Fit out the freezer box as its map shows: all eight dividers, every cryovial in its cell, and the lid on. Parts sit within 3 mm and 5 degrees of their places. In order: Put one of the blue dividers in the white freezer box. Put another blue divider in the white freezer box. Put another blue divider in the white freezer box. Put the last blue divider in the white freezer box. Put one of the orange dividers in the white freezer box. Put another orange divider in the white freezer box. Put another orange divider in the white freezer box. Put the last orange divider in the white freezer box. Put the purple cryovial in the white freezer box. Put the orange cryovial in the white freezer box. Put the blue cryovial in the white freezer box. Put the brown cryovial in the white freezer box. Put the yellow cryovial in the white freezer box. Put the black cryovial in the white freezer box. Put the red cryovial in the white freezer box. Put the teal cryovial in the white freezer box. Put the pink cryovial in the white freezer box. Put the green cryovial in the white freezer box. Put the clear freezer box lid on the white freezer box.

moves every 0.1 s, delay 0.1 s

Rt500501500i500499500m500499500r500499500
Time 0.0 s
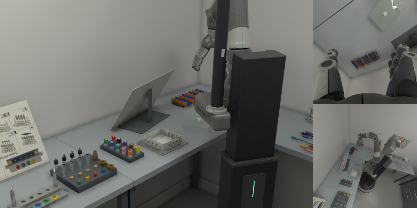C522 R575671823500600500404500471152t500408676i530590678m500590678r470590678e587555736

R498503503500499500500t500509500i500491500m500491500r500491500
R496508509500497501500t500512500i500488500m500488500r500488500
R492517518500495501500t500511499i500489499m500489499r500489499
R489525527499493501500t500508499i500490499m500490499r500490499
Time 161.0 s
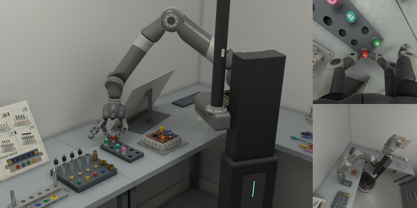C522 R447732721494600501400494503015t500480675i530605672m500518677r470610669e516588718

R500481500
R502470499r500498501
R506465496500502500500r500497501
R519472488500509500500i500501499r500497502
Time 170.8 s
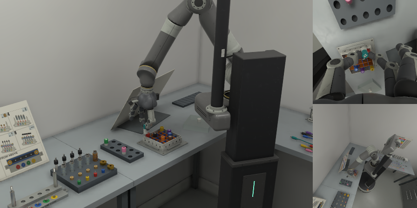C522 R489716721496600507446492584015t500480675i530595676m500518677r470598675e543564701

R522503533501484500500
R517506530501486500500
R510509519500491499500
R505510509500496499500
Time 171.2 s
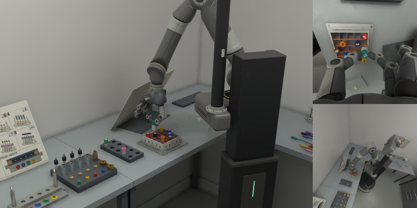C522 R498718734495600506428492569015t500480675i530595676m500518677r470598675e547562712

R502506504
R501503500
hold
hold
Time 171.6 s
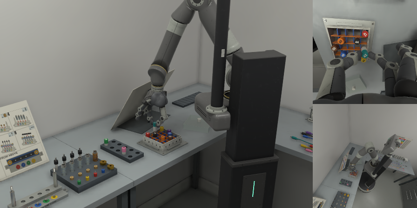C522 R499720735495600506427492568015t500480675i530595676m500518677r470598675e545564714

hold
R500505500500500501500
R501511500500499502500
R501515500
R500516500500500501500
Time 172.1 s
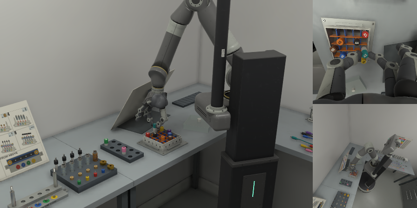C522 R499723735494600506426491567015t500480675i530595676m500518677r470598675e543565715

R500515500
R500512500
R500508500
R500505500t500506498i500500501m500492497r500499500
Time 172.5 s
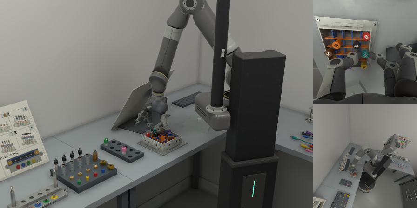C522 R498729736493600506426491567015t500480675i530595676m500518677r470598675e537569717

R501503500t500502499i500500501m500497499
Rt500499500i500499500m500501500r500501500
Rt500498500i500499500m500502500r500501500
Rt500498500i500500499m500502500
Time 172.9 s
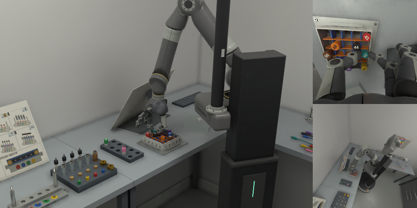C522 R499731735493600506426490567017t500479675i530595676m500519677r470598675e536569717

hold
Rt500499500i500503499r500501499
Rt500499500
hold
hold
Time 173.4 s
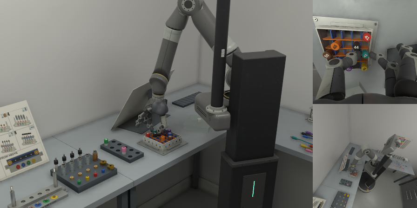C522 R499731735493600506426490567021t500477675i530597675m500521677r470599675e536570717

R500492500r500501500
R499484499
R494479491t500499500i500511494r500510494
R486479482t500497500i500517490m500502500r500514491
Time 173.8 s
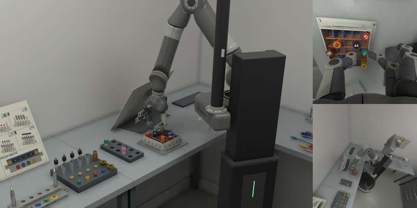C522 R498726735493600506427490567021t500477675i530598675m500521677r470601674e539567716

R477487472i500516490r500515490
R471496465500500499500i500515490m500503500r500515489
R469501462i500511491m500502501r500511491
R469501462499500499500i500508493
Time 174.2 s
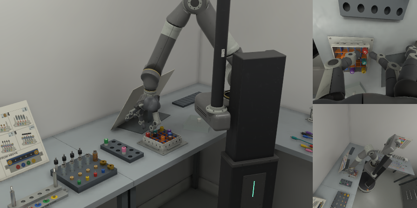C522 R487721722493600506427491567026t500474675i530619662m500523677r470619662e540566707

R470500462i500503497r500504497
R469499462499499500500i500503497
R469500462499499499500i500503497r500501499
R471501463
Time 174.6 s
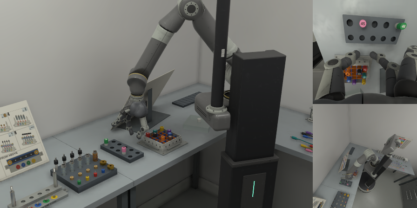C522 R473721705495600505426493567027t500474675i530619662m500524678r470625657e534571698

R475504468499500500500i500506495
R480507475i500507494
R488509486i500508493
R495508494i500503497
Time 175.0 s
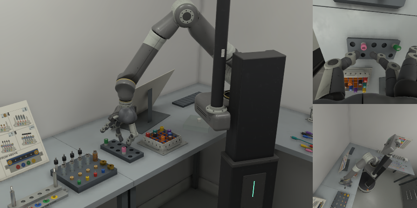C522 R463724692496600505426494567027t500474675i530623659m500524678r470624657e528577690

R499505499
R500503500
hold
hold
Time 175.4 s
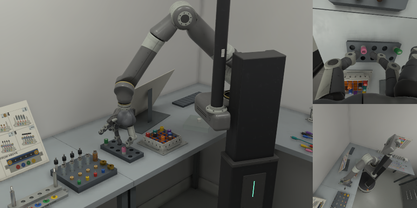C522 R462726691496600505426494567027t500474675i530624657m500524678r470624657e526579690

hold
R501506500
R501512499499500500500
R500513499
R500511500
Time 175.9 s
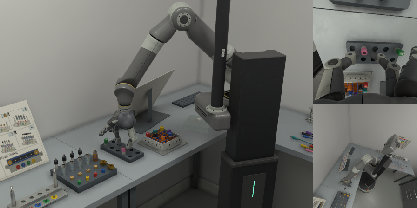C522 R462729691496600504426494567027t500474675i530624657m500524678r470624657e524580690

R501506500
hold
hold
R500500501t500504501m500494500
hold
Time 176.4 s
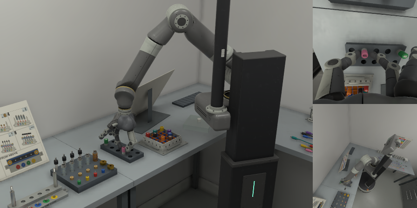C522 R462732691496600504426494567027t500474675i530624657m500524678r470624657e523582690

Rt500504500m500494499
Rt500506500m500494500
Rt500506500m500494500
Rt500503499i500499501m500496499r500499501
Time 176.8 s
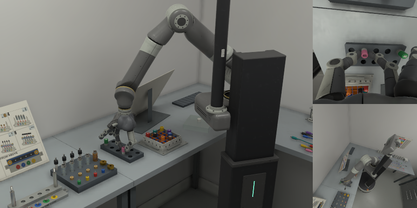C522 R462732691495600504426494567018t500478676i530624657m500519678r470624657e523582690

Rt500505498i500495505m500491496r500495505
Rt500507496i500493506m500487494r500493506
Ri500493506m500488495r500493506
Rt500509497i500492506m500487495r500492506
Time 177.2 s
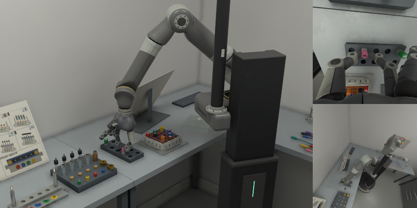C522 R462732691496600504426494567015t500479676i530621660m500517678r470621660e523582690

Ri500492506r500492506
Ri500492506r500492506
Ri500492505r500492505
R500496500i500492505r500492505
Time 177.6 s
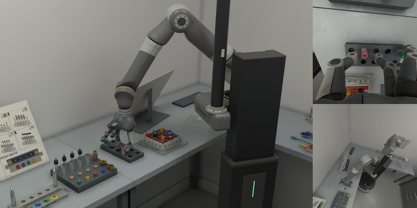C522 R462732691495600504426494567015t500479676i530612668m500517678r470612668e523582690

R500488500
R501477500i500494503r500494503e513487497
R502468501
R509468507i500496502r500496502
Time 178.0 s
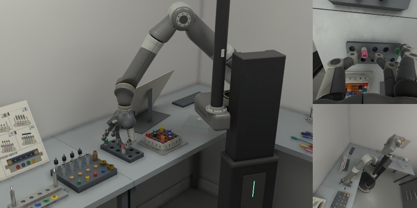C522 R462727691495600504426494567015t500479676i530603673m500517678r470603673e526579689

R520476521i500496502r500496502
R528486530
R533494534
R535499535i500497501r500497501
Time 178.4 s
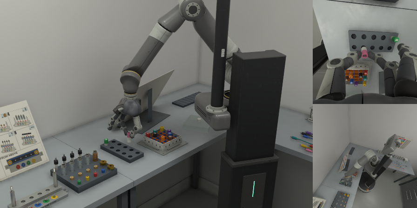C522 R470716699495600503426494567015t500479676i530598675m500517678r470598675e536570694

R536500536
R535500536
R536500536501501499500
R535500536
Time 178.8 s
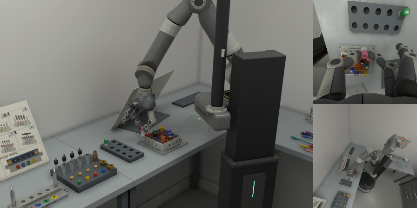C522 R486715715495600503426494567015t500479676i530595676m500517678r470595676e543564703

R535500536
R533502533
R528506528
R519509520
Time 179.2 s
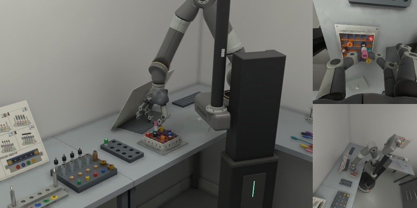C522 R502716730495600504426494567015t500479676i530595676m500517678r470595676e550560711

R510509511
R504507504
R501505500
hold
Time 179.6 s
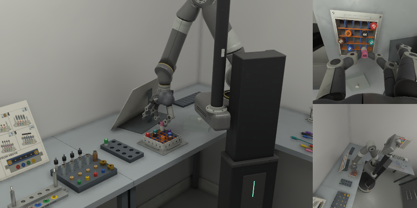C522 R507720736496600504426494567015t500479676i530595676m500517678r470595676e549561716

hold
hold
R500505500
R501512500501500501500
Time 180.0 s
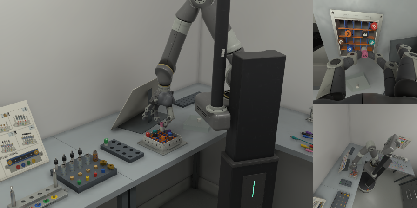C522 R507720736496600504426494567015t500479676i530595676m500517678r470595676e548561716

R500516500
R500516499
R500514500
R500512500
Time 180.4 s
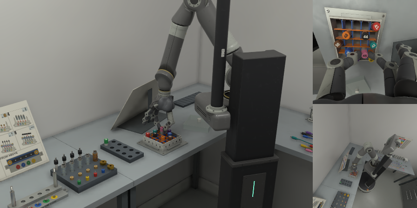C522 R507727736495600505426493567015t500479676i530595676m500517678r470595676e542565717

R501509500
R501506500t500507498m500490497
Rt500502499m500497499
R500501500t500499500m500501500
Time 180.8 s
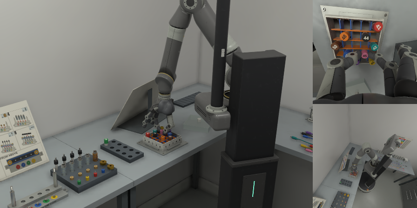C522 R507731736495600505426493567015t500479676i530595676m500517678r470595676e538568719

Rt500498500m500502500
Rt500496500m500503500
hold
hold
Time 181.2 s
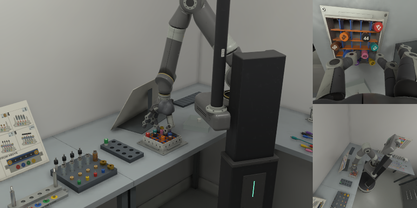C522 R507731736495600505426493567021t500477676i530595676m500520678r470595676e538568719

Ri500502499m500502500r500502499
hold
hold
hold
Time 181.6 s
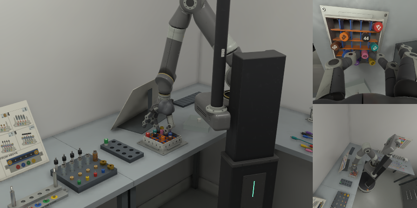C522 R507731736495600505426493567024t500475676i530596675m500522678r470596675e538568719

Ri500502499r500502499
Ri500514492r500514492
Ri500517490r500520488
Ri500516490r500520488
Ri500514490r500515489
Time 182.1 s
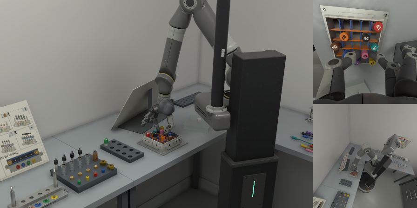C522 R507731736495600505426493567025t500475676i530607670m500523678r470608669e538568719

R500498500i500511492r500509493
R500490500i500508493r500505495
R498483498t500499500i500504496m500501500
R489480491500496500500i500502498r500501499
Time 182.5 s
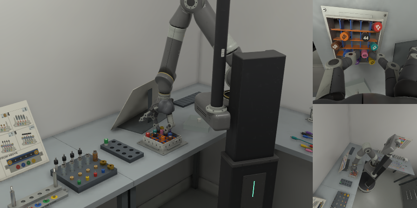C522 R507729736495600505426493567025t500475676i530622659m500523678r470623658e540567718

R477481484500490500500r500502499
R466489478500486499500
R459496473500484499500
R456500472500483500500
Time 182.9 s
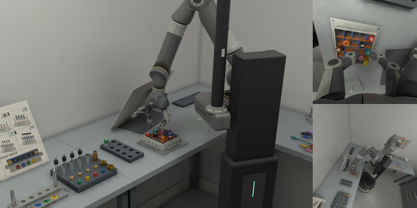C522 R498721729494600504418493557026t500474676i530624657m500524678r470625657e543564713

R455500473499482500500
R455500475499482500500
R454500478500483501500
R452500481500483501500
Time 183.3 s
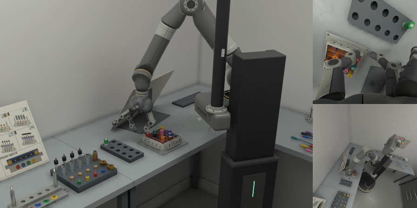C522 R478721717495600503406494533026t500474676i530624657m500524678r470625657e535569710

R450500487499482500500e478519501
R449500494499482500500
R450501498499483501500
R456504501500485501500
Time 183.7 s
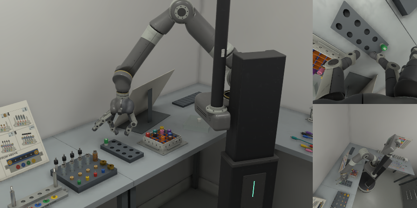C522 R455722711495600501400495505026t500474676i530624657m500524678r470625657e524578710

R464507501500488501500
R478509501500493501500
R491509500
R499506500
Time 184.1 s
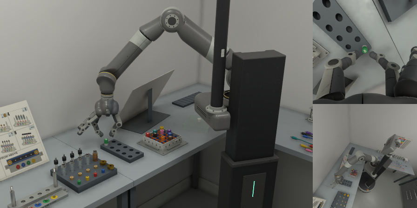C522 R439725712495600500401495487026t500474676i530624657m500524678r470625657e516588713

R500502500500500501500
hold
hold
hold
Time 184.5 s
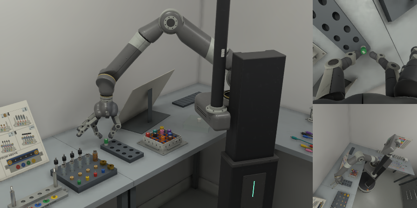C522 R439726712494600500401494487026t500474676i530624657m500524678r470625657e515590713

R501506501499499500500
R501512501
R501514501
R501511501
R501506501
